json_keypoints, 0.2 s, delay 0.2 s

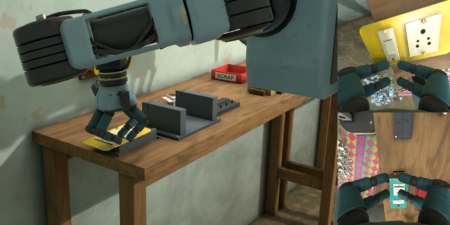R 394 -432 144, 0 0 -100, 100 0 0, 14, tips 19 -15 109, 19 15 109, -19 15 109, -19 -15 110. L 401 154 32, -10 -1 -99, -28 -96 4, 13, tips 19 14 109, 19 -15 109, -19 -14 109, -19 14 109. Base. Camera -313 898 434, 59 -75 -31, -79 -62 0
{"right": {"points": [393.6, -432.0, 263.9, 376.8, -432.3, 143.9, 410.5, -432.3, 143.9], "thumb": [18.6, -15.0, 109.3], "index": [18.6, 14.9, 109.3], "middle": [-18.6, 15.1, 109.2], "ring": [-18.6, -15.4, 109.5]}, "left": {"points": [413.1, 155.2, 151.2, 396.0, 138.5, 32.5, 405.1, 169.7, 31.2], "thumb": [18.6, 14.0, 109.2], "index": [18.6, -14.7, 109.0], "middle": [-18.6, -13.6, 108.6], "ring": [-18.6, 14.0, 109.0]}, "base": [0.0, 0.0, 0.000]}

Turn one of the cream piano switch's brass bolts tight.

{"right": {"points": [393.4, -432.0, 263.8, 377.0, -432.4, 143.8, 410.4, -432.4, 143.9], "thumb": [18.6, -15.0, 109.2], "index": [18.6, 15.0, 109.2], "middle": [-18.6, 15.6, 109.4], "ring": [-18.6, -15.4, 109.6]}, "left": {"points": [414.9, 152.6, 151.6, 405.8, 127.9, 33.4, 398.8, 159.5, 31.8], "thumb": [18.6, 13.3, 108.5], "index": [18.6, -14.4, 108.9], "middle": [-18.6, -13.7, 108.5], "ring": [-18.6, 14.1, 108.9]}}
